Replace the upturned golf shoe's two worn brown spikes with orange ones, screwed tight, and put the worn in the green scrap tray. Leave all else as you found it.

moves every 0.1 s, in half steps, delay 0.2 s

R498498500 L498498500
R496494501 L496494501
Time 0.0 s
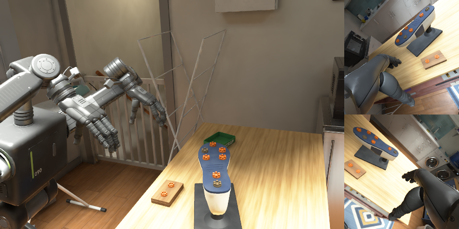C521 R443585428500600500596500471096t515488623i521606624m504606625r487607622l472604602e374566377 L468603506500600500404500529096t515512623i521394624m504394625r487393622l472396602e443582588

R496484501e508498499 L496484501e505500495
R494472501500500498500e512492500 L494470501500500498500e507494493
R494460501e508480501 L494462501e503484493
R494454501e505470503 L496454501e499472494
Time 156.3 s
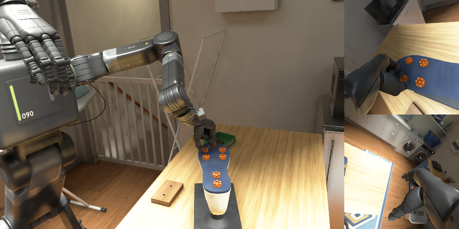C521 R441530382500600500578500438096t515488623i521606624m504606625r487607622l472604602e365523362 L519616473500600500414500448007t515469624i515438625m507456564r490460557l479459552e496540528

L503504496500610502500
L503504496500610502500e458530625
L502504498500602500500r500498499
L502506498500594500500
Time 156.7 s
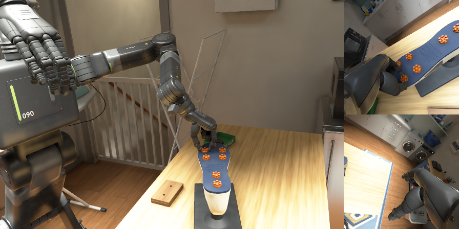C521 R441531382500600500578500438096t515488623i521606624m504606625r487607622l472604602e365523362 L519616473500600501403499523008t515469624i515438625m507456563r490459557l479458551e492543549

L503506496500584502500
L503506496500576502500e474502550
L502506498500570500500
L502506498500568500500
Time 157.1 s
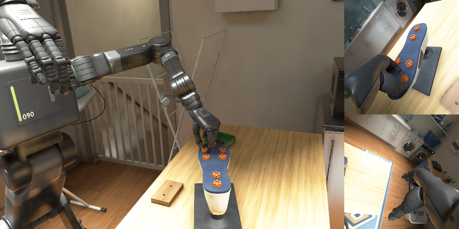C521 R441531383500600500578500438096t515488623i521606624m504606625r487607622l472604602e365524362 L519616473500600501436499577008t515469624i515438625m507455563r490457556l479458551e487547561

L502506498500570500500e490528523
L504506499502570502500e495538515
L504506499502572502500
Re486494500 L502504498502586500500e508534489
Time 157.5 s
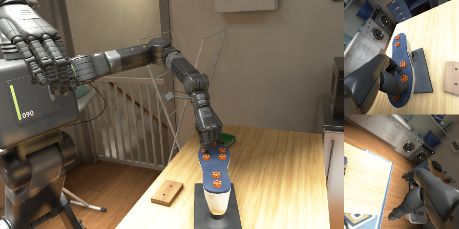C521 R441531382500600500578500438096t515488623i521606624m504606625r487607622l472604602e365523362 L519616473501600500479500598008t515469624i515438625m507455563r490457556l479458551e487548562

L502504498500598500500t500490497i502509497
L502504498500586502500t500496499i501504499
L503504496502566500500t500501500i499500500
L503504496502526500500t500501500i499499500
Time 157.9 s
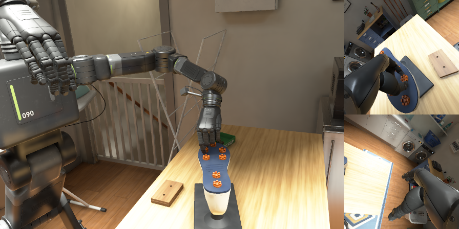C521 R441531382500600500578500438096t515488623i521606624m504606625r487607622l472604602e365523362 L519616473500600499538500593008t516469624i516438625m507455563r490457556l479458551e490556555

L502504498502488500500t500502500i500498500
L502502500502448500500t500502500i500497500
L504502499500422500500t500502500
L505502497500414500500t500501500i500498500e462480585
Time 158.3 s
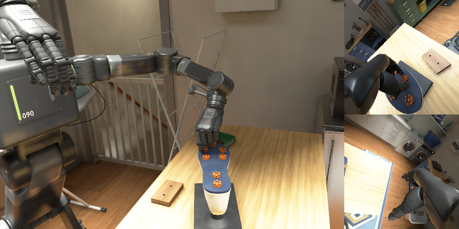C521 R441531382500600500578500438096t515488623i521606624m504606625r487607622l472604602e365523362 L519616473500600500547500588011t516472624i515436625m507455563r490457556l479458551e492557550

L503502496500418500500
L503502496500424500500
L503502496500426500500m500500501
L503502496500424500500m500501502r500501502l500501501
